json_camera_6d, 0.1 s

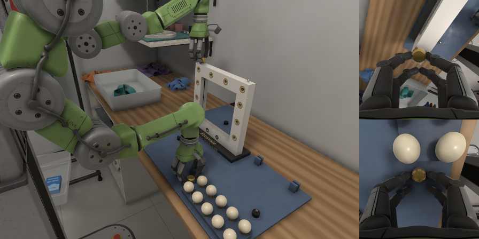R 31 205 823, -1 87 50, -86 25 -45, 34, tips 19 -25 147, 18 25 147, -18 24 147, -18 -25 147. L 85 -269 990, 0 88 48, -48 43 -77, 21, tips 18 18 147, 18 -20 146, -18 -7 143, -18 8 143. Base. Camera 1391, 2 -87 -50
{"right": {"position": [0.031, 0.205, 0.823], "rotation": [0.515, 0.431, -0.741, -0.857, 0.248, -0.451], "gripper": 0.034, "thumb": [0.019, -0.025, 0.147], "index": [0.018, 0.025, 0.147], "middle": [-0.018, 0.024, 0.147], "ring": [-0.018, -0.025, 0.147]}, "left": {"position": [0.085, -0.269, 0.990], "rotation": [0.878, 0.227, -0.421, -0.478, 0.425, -0.769], "gripper": 0.021, "thumb": [0.018, 0.018, 0.147], "index": [0.018, -0.020, 0.146], "middle": [-0.018, -0.007, 0.143], "ring": [-0.018, 0.008, 0.143]}, "base": [0.000, 0.000, 0.000]}

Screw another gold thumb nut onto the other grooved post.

{"right": {"position": [0.031, 0.204, 0.823], "rotation": [0.515, 0.431, -0.741, -0.857, 0.249, -0.451], "gripper": 0.024, "thumb": [0.019, -0.020, 0.147], "index": [0.018, 0.019, 0.147], "middle": [-0.018, 0.018, 0.147], "ring": [-0.018, -0.020, 0.147]}, "left": {"position": [0.085, -0.269, 0.990], "rotation": [0.878, 0.229, -0.420, -0.478, 0.425, -0.768], "gripper": 0.007, "thumb": [0.018, 0.014, 0.146], "index": [0.019, -0.014, 0.145], "middle": [-0.018, -0.013, 0.145], "ring": [-0.018, 0.014, 0.145]}, "base": [0.000, 0.000, 0.000]}
